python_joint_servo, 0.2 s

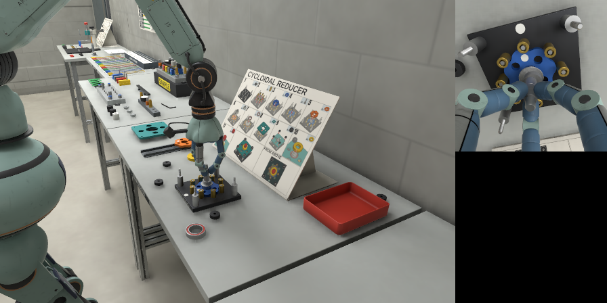R joints 38 41 106 4 30 -72, 381 -310 878, 0 -2 -100, 86 51 -1, 8, tips 0 -12 146, 10 6 146, -10 6 146. Torso joints 318. Base. Camera -131 -946 1305, 62 67 -42, 73 -68 0
arm.servo_j([0.663, 0.711, 1.844, 0.062, 0.519, -1.253])
arm.gripper.move(0.008)
arm.move_thumb(0.000, -0.012, 0.146)
arm.move_index(0.010, 0.006, 0.146)
arm.move_middle(-0.010, 0.006, 0.146)
torso.move(0.318)
base.move(0.000, 0.000, 0.000)

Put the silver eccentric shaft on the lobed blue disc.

arm.servo_j([0.665, 0.716, 1.844, 0.063, 0.515, -1.292])
arm.gripper.move(0.000)
arm.move_thumb(0.000, 0.003, 0.138)
arm.move_index(-0.008, -0.006, 0.134)
arm.move_middle(0.010, -0.005, 0.133)
